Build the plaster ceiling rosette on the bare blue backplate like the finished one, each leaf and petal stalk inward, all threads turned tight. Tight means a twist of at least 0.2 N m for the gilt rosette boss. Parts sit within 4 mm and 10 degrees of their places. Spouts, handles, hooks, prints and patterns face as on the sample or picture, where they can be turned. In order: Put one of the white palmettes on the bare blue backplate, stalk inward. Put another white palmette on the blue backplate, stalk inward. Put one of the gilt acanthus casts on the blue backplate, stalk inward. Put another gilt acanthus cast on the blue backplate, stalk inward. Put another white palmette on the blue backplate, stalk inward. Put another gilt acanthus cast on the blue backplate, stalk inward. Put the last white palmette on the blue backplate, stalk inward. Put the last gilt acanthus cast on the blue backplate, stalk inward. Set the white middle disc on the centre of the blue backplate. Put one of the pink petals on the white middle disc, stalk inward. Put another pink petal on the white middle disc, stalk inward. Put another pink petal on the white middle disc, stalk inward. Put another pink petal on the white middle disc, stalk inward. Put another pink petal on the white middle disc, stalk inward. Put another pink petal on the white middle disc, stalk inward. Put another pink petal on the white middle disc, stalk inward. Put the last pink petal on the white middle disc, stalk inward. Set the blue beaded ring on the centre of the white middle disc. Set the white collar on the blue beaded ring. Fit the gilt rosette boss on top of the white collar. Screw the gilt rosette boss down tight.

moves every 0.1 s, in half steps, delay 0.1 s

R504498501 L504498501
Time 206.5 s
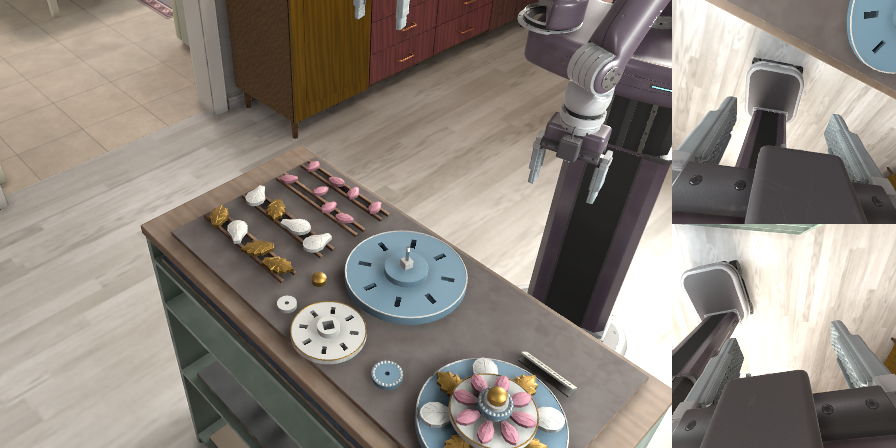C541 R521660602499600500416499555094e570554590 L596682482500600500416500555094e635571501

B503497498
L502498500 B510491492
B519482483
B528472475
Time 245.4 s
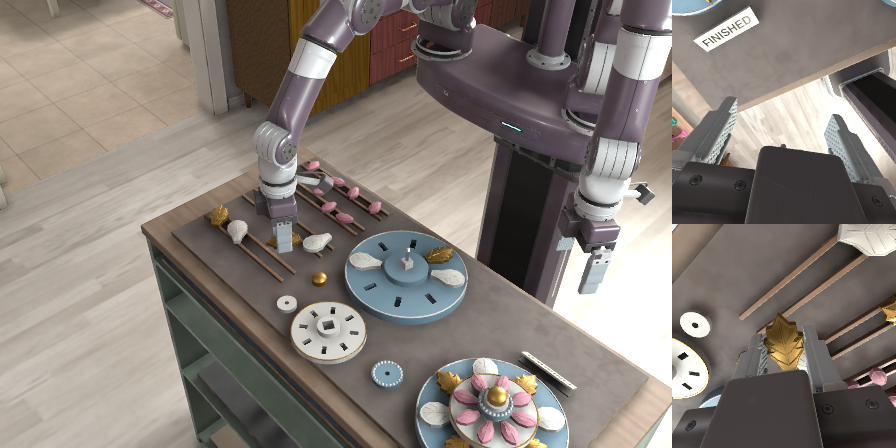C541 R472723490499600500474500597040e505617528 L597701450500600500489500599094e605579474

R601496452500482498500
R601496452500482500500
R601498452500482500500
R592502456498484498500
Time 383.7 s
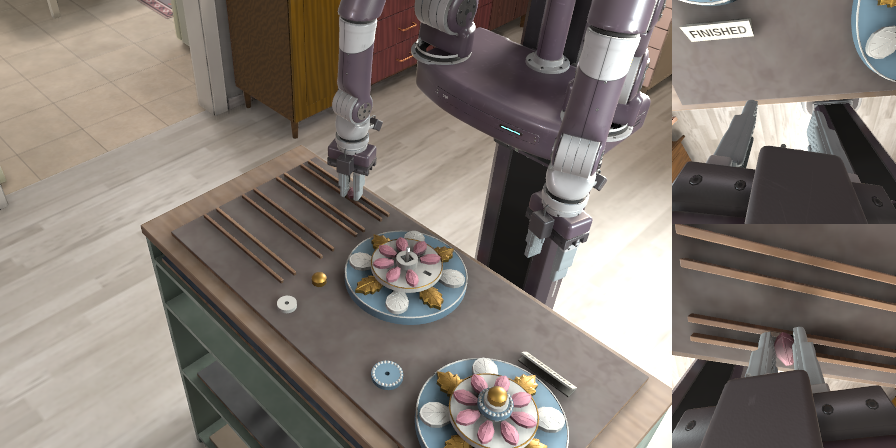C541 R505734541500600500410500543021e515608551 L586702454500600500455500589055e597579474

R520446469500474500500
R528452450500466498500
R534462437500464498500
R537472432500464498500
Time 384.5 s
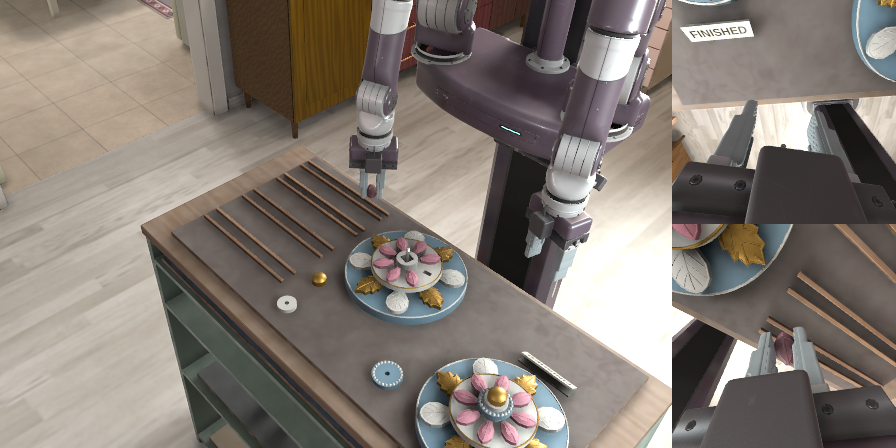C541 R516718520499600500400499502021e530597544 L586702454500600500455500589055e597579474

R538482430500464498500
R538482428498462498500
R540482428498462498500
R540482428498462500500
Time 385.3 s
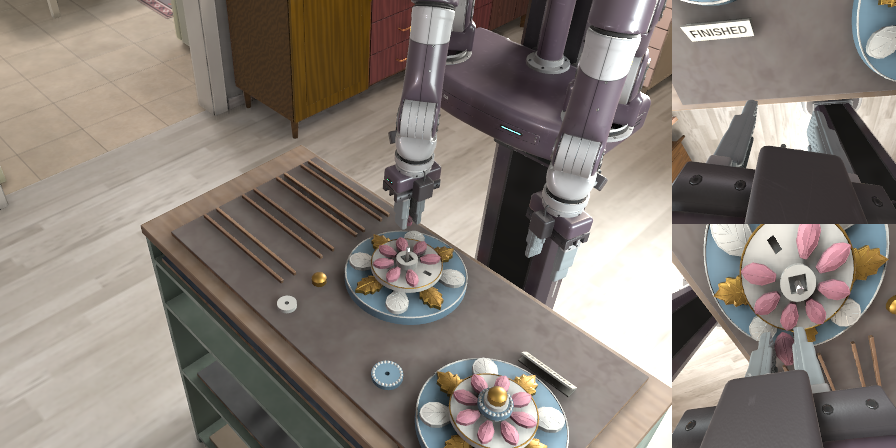C541 R532711490499600500414500450021e542599531 L586702454500600500455500589055e597579474

R538502430498464500500
R534514439498466500500
R527524452498470500500
R515528472498478500500
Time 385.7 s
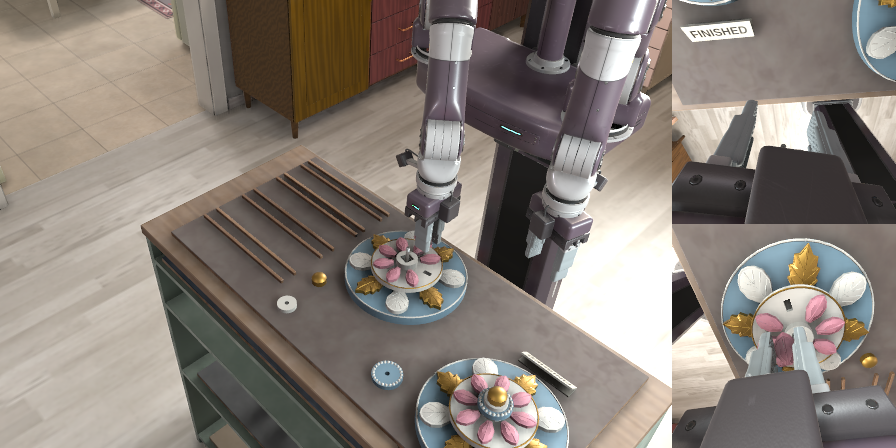C541 R540712475500600501429500429021e546605523 L586702454500600500455500589055e597579474

R506524491498486500500
R500514500498492500500
hold
hold
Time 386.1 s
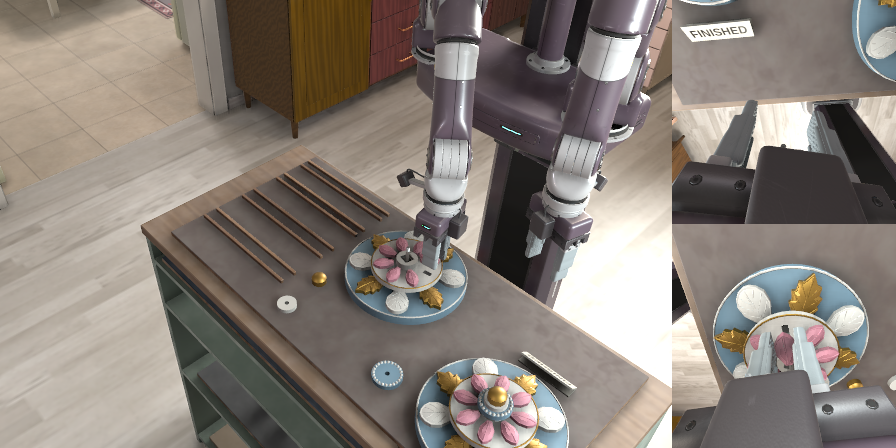C541 R542717471500600500439500421021e547611520 L586702454500600500455500589055e597579474

hold
R499514504
R499528504
R499532504
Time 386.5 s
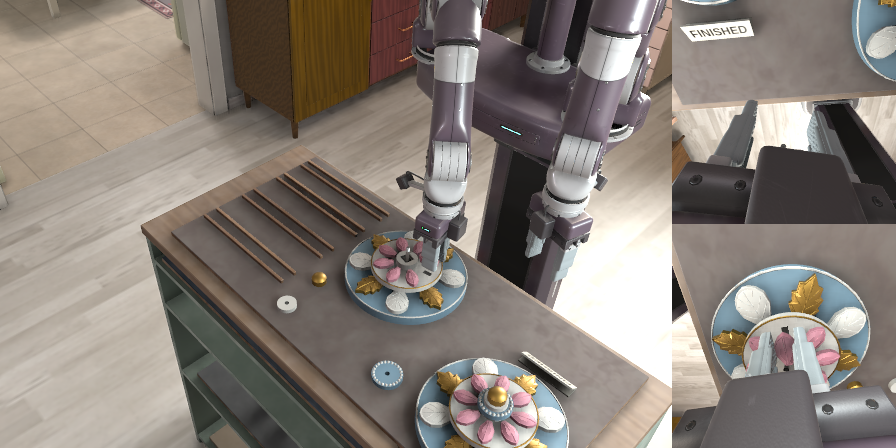C541 R542719471500600500439500421021e547611519 L586702454500600500455500589055e597579474

R499526504
R499520504
R502512502
R502514502
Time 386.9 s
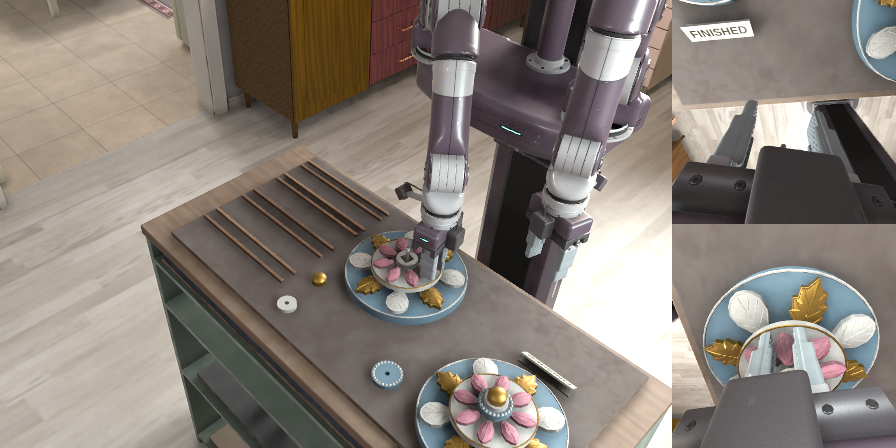C541 R542725471500600500439500421021e547616518 L586702454500600500455500589055e597579474

R499516504
R499510504
hold
hold
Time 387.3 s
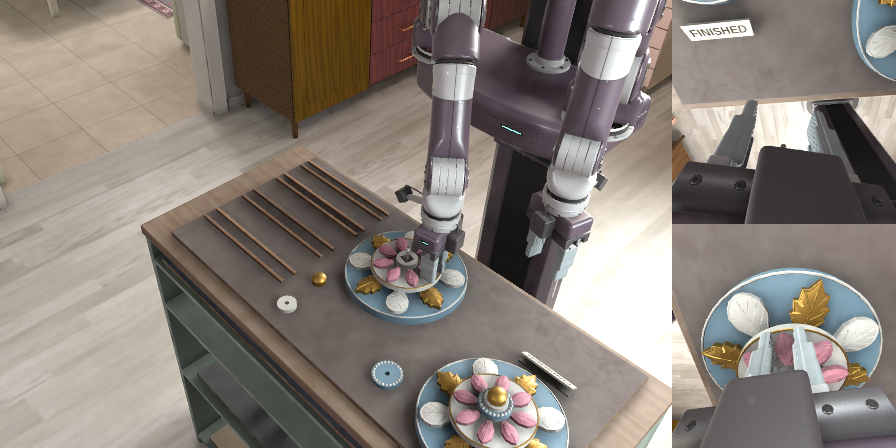C541 R542726471499600500439500421021e547617517 L586702454499600500455500589055e597579474

R499512504
R499514504
hold
hold
R499506504
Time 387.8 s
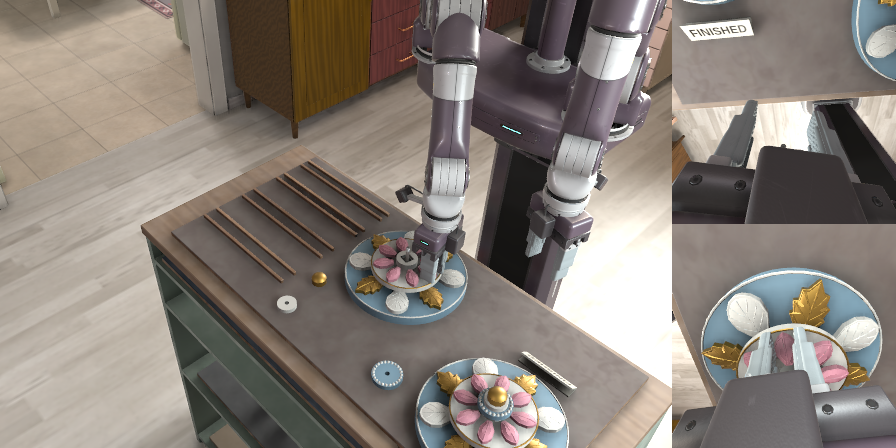C541 R542726471499600500438500421021e547617517 L586702455499600500455500589055e597580474

R499500504
R499498504
hold
hold
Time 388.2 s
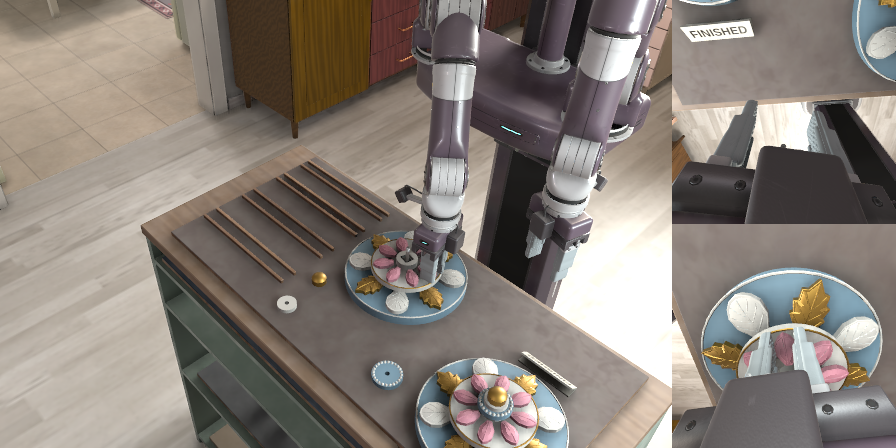C541 R542726471500600500439500421021e547617517 L586702454500600500455500589055e597580474

R499500504
R499504504
R499502504
R499500504500500500510
R500500502500500500506
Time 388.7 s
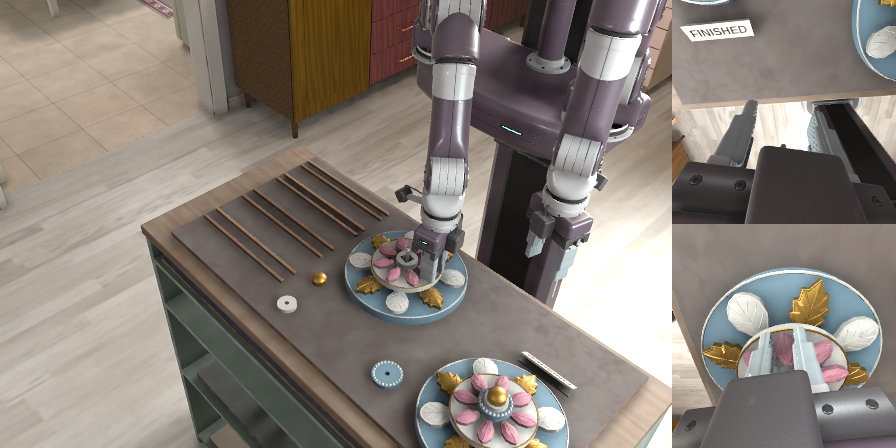C541 R542726471499600500439500421021e547617517 L586702454500600500455500589055e597579474

hold
R502498502
R501494504
R501480504
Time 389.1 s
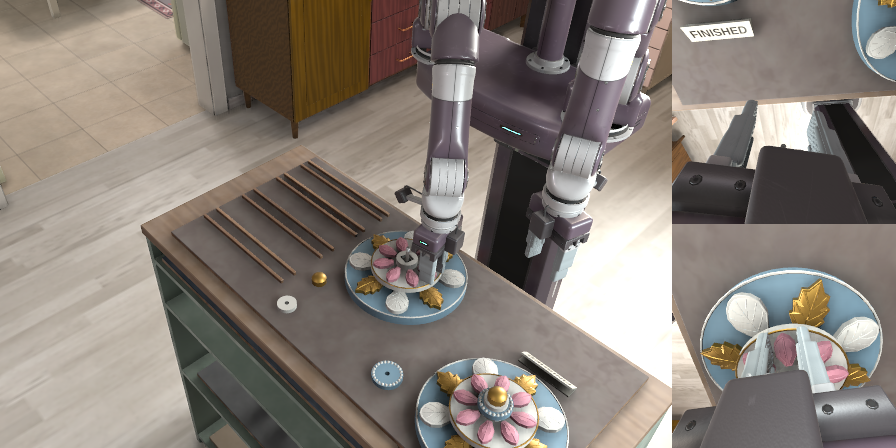C541 R542726471499600500439500421027e547617517 L586702454500600500455500589055e597579474

R499464504 L498498502
R495446507500508500500 L487502495
R487436516500516500500 L470508488500500500515
R469444533500518500500 L447516478
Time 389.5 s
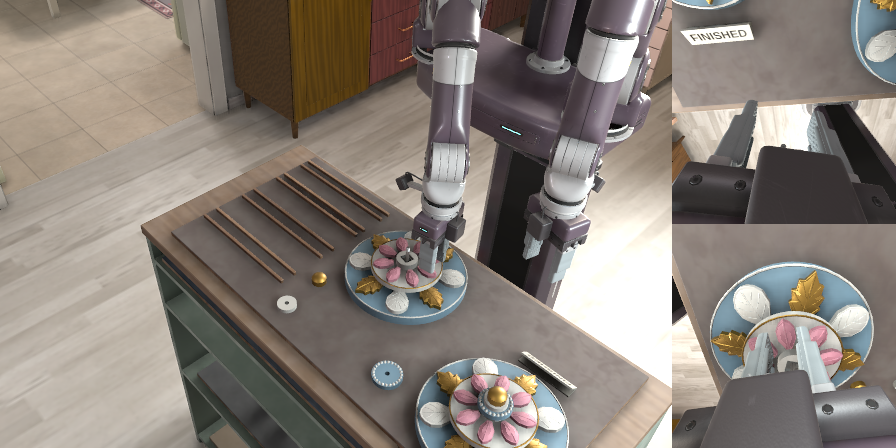C541 R541718472499600500436499423027e547612519 L584703453500600500455500589055e596580474

R452462552500520498500 L428522470
R437474567500522498500 L415524464
R429478576502524500500 L409526463
R426478582502526500500 L408528460
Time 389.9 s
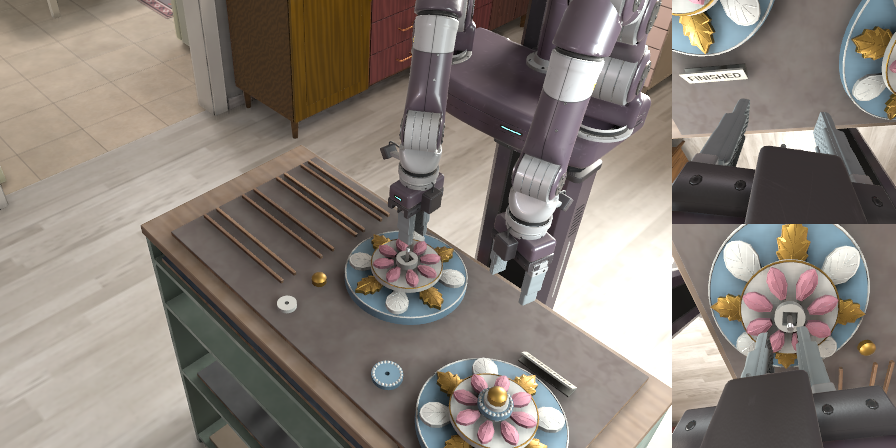C541 R530710483500600499425500434027e542602527 L569708446500600501455500589070e587586470

R425480584502528500500 L408528460
R425482584502528500500 L408526458
R426484582502526500500 L410526459
R426482580500526502500 L408528458
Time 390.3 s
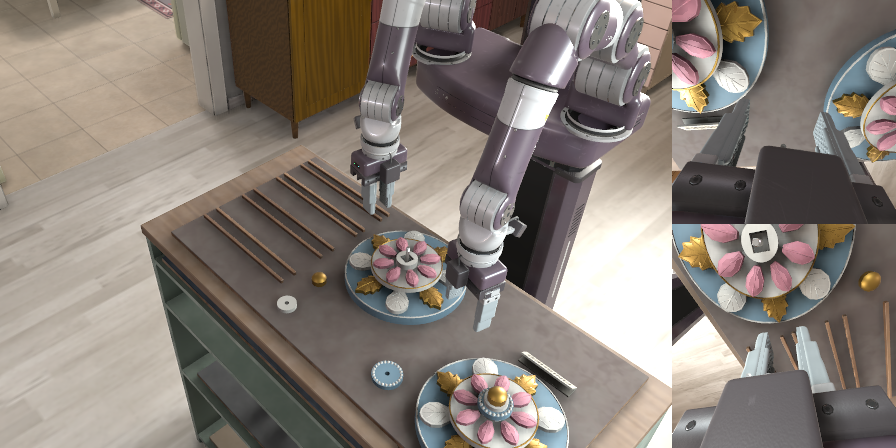C541 R514706500501600500413500450027e533595537 L549714437500600501455500589070e576597466

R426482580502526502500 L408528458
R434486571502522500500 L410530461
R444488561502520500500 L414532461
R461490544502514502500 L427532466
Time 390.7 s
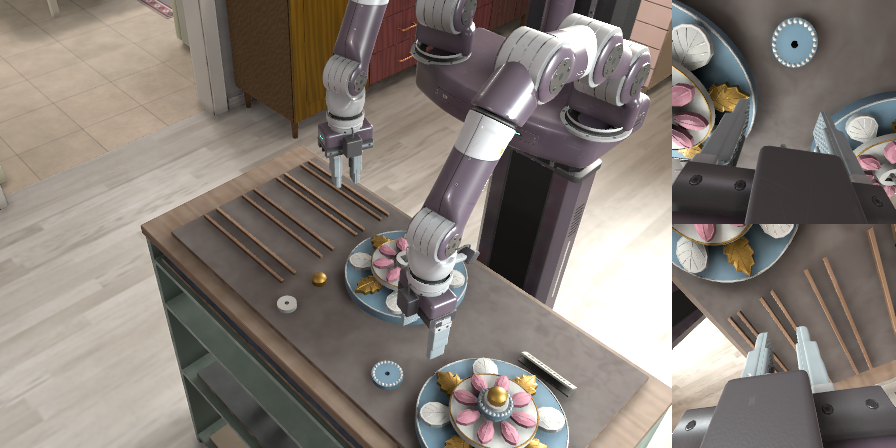C541 R499703515501600499406500466027e526590547 L529720429500600501455499589070e566612463

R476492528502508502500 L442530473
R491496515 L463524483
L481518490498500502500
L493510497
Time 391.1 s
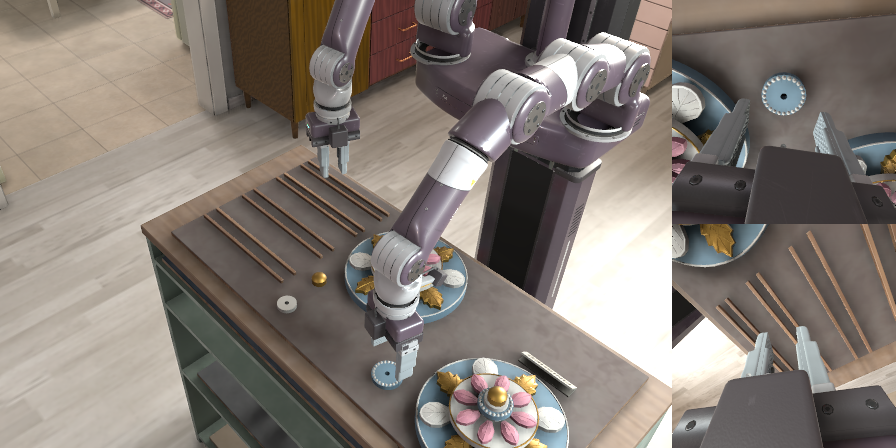C541 R495702520500600500404500471027e524589551 L518726423500600501455499589070e560628461

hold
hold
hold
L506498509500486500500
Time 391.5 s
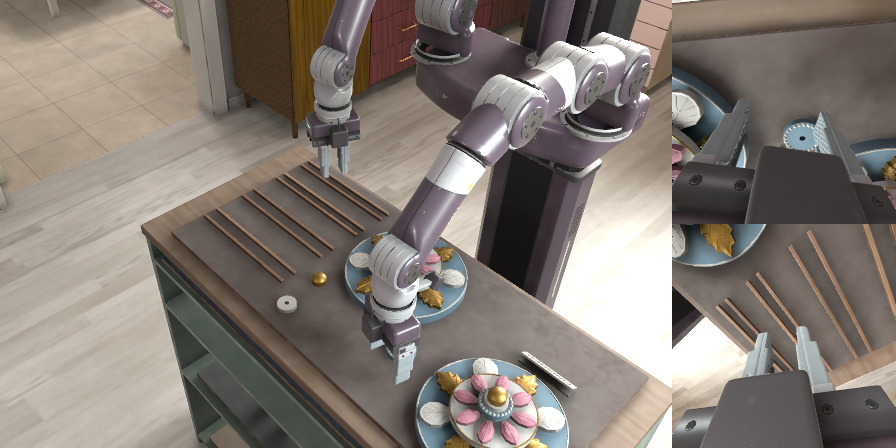C541 R495702520500600500404500471027e524589551 L518727423500600500455500589070e560630461

L509498518500470500500
L512498523500464500500
L512498525500464500500
L512498525500462500500
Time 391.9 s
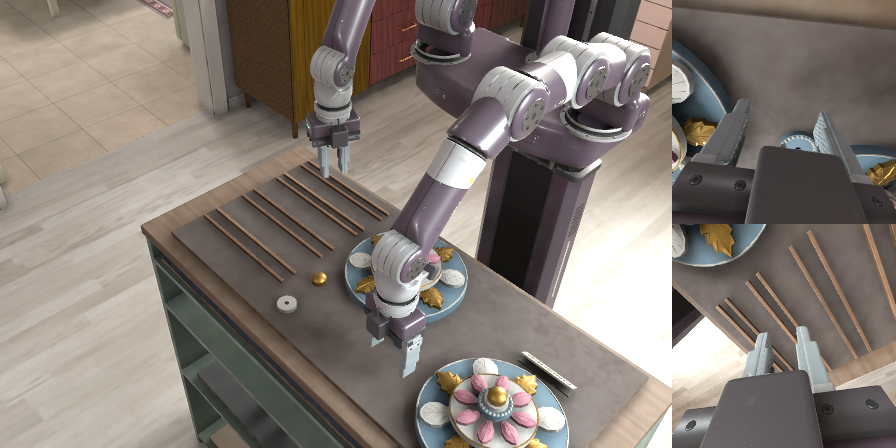C541 R495702520500600500404500471027e524589551 L519727426500600500438500578070e560627462

L512498523500462500500
L512500523500466500500
L510498520500470500500
L508498514500482500500
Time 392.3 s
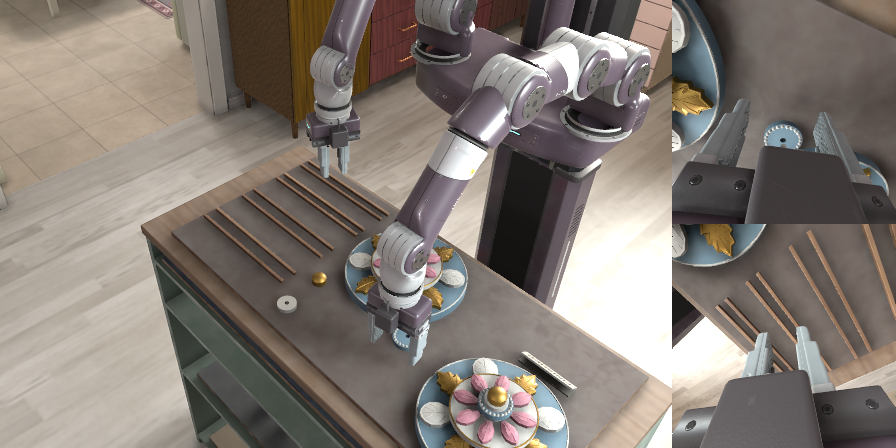C541 R495702520500600500404500471027e524589551 L521728431500600500420500560070e560623464

hold
hold
hold
L506502509
L511504518
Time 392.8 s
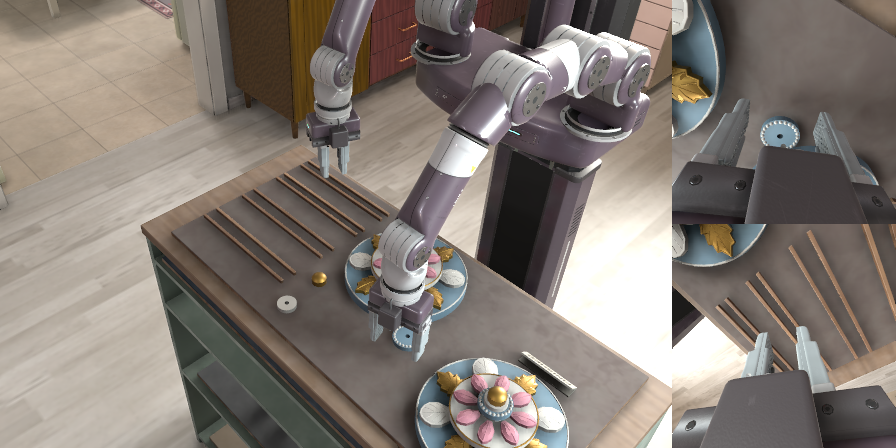C541 R495702520500600500404500471027e524589551 L522728432500600500417500555070e560622464

L512504523
L512504523
L514506523
L512504523
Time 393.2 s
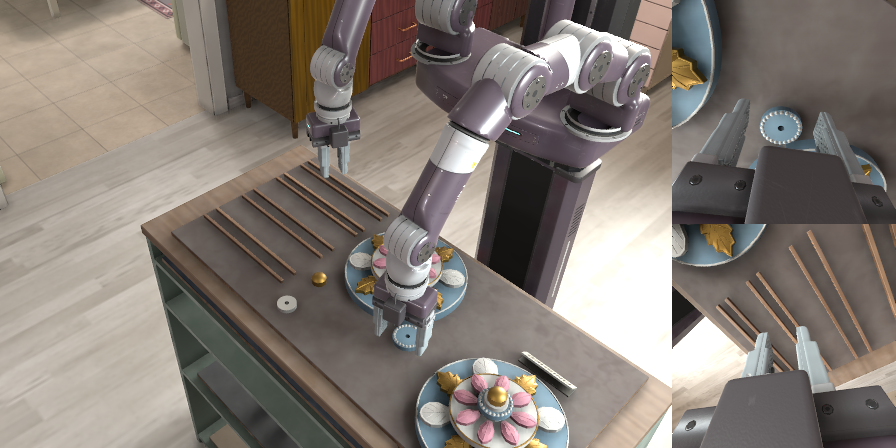C541 R495702520500600500404500471027e524589551 L524729436500600500417500555070e560620465

L512504523
L512504523
L512506523
L512508523502500500500
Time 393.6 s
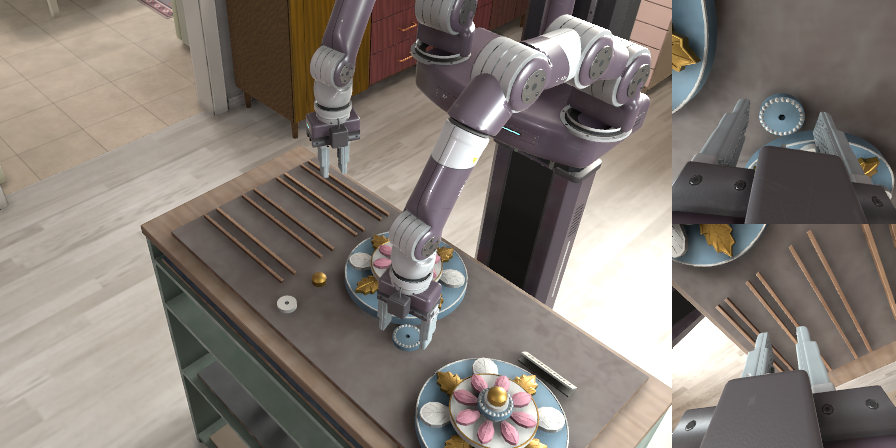C541 R495702520500600500404500471027e524589551 L527730441500600500417500555070e560618467

L508518514
L503526505
L502524502
L502514502
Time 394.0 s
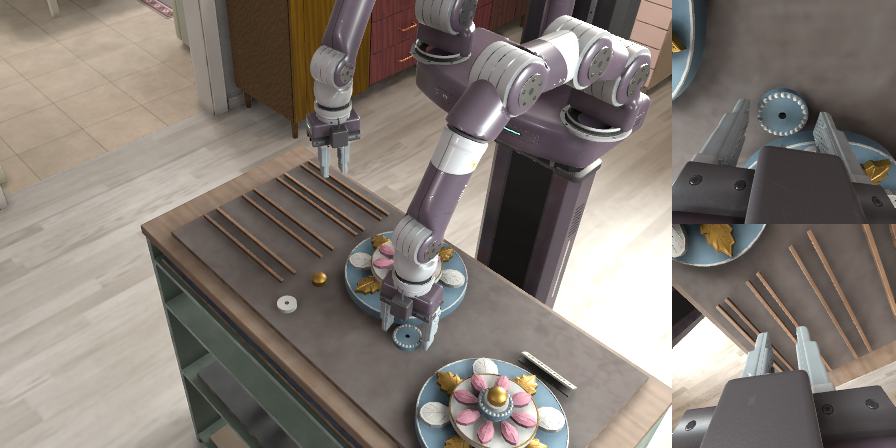C541 R495702520500600500404500471027e524589551 L528735443500600501417500555070e559620467

L502506502
R502498502
hold
L502498500500500500497
L502498500500500500496
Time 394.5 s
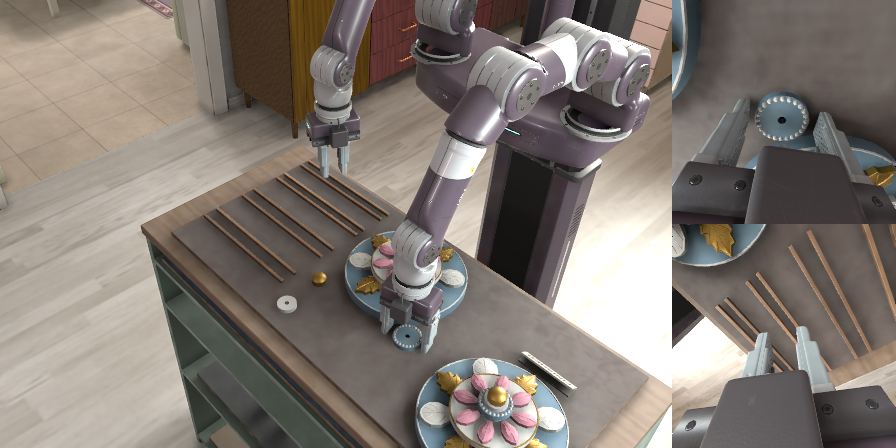C541 R495702520500600500404500471027e524589551 L528736443500600500417500555070e558622467

L502498500500500500497
hold
L502498502500500500497
hold
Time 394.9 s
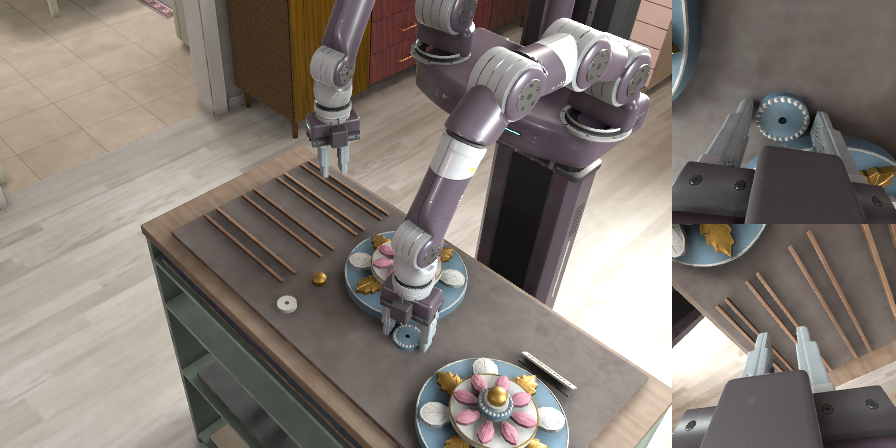C541 R495702520500600500404500471027e524589551 L528736443500600501417500555064e559622467

L502498502500500500497
hold
L502498500500500502497
hold
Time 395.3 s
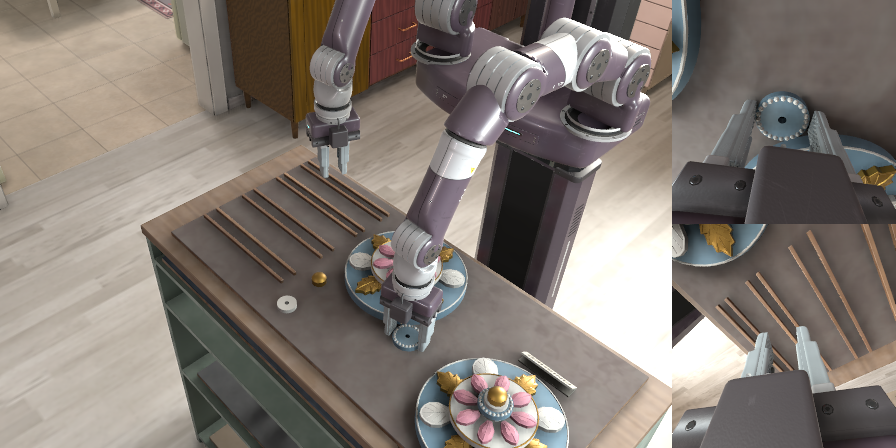C541 R495702520500600500404500471027e524589551 L528736443500600501417500555058e559622467

L502498502500500500497
hold
L502496500
L502484500
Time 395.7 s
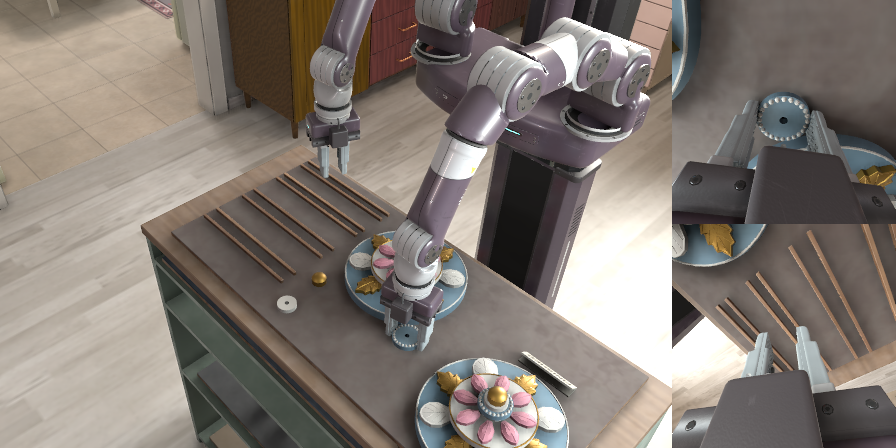C541 R495702520500600500404500471027e524589551 L528736443500600501417499555053e559622467

L502466502
L500442510
L502428521
L504428545
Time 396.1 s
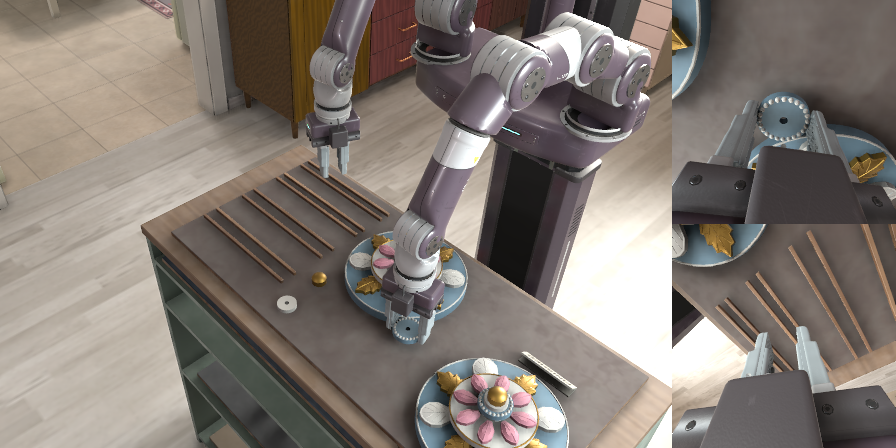C541 R495702520500600500404500471027e524589551 L528730444500600501417499555053e560616468

L505440570
L506448587
L507454593
L507460595
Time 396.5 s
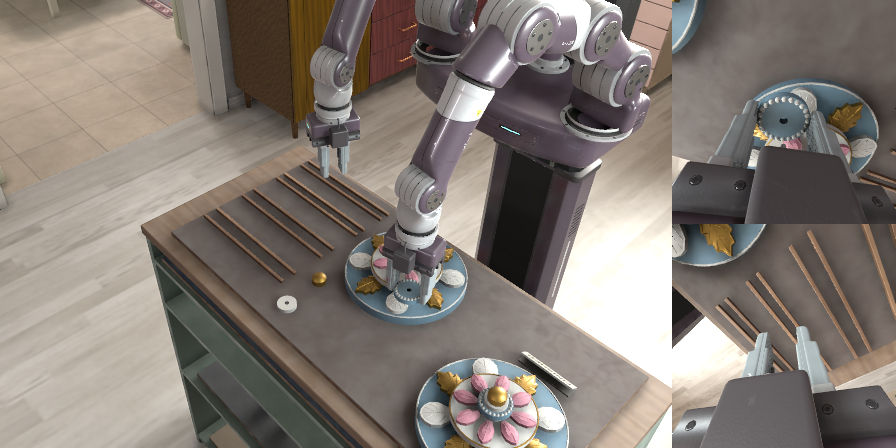C541 R495702520500600500404500471027e524589551 L529717457499600500417499555053e562602477

L507466593
L507480583
L506492566
L504506543
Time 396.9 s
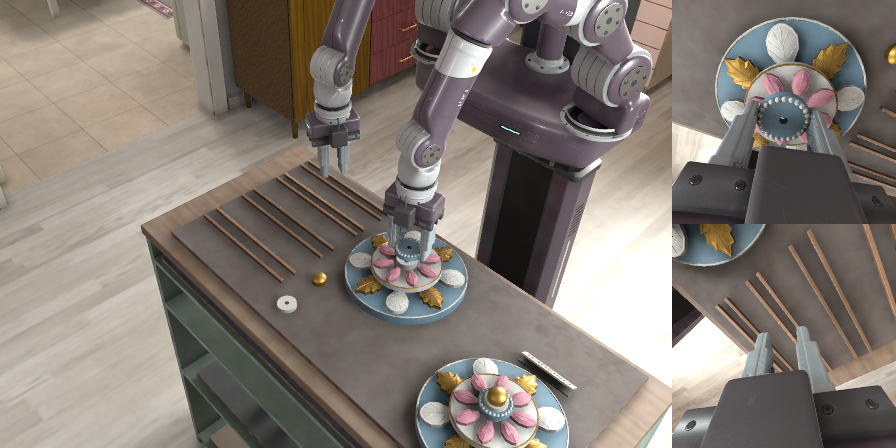C541 R495702520500600500404500471027e523589551 L530710475500600500417500555053e562594489

L504514523
L502512509
hold
hold
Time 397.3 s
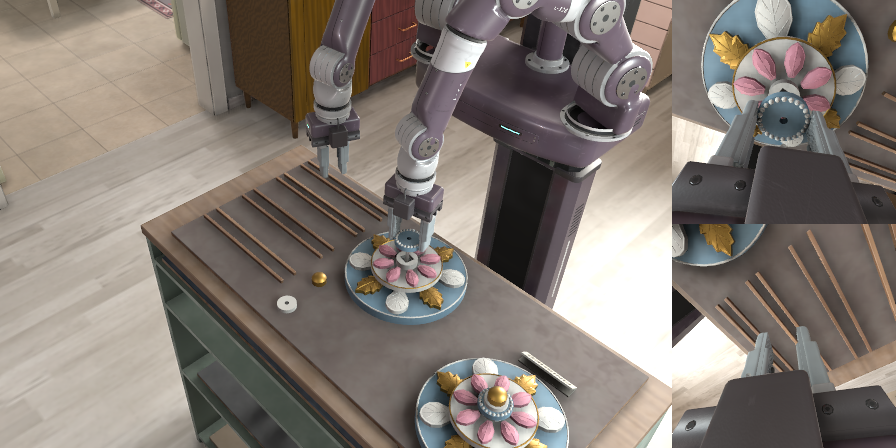C541 R495702520500600500404500471027e523589551 L531713481500600500417500555053e561594492

hold
hold
L502504500
L502508500
L502510500
